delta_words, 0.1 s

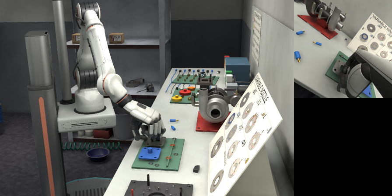R -8 616 1367, 6 100 -1, 98 -6 -18, 2, tips 24 48 154, 25 82 157, 9 62 99, -14 57 88, -30 57 80. Base. Camera 1450, -1 30 95, 100 3 0

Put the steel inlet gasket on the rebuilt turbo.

R up 10 near 1 close 2t500504499i501496497m500500496r500501496l500501497
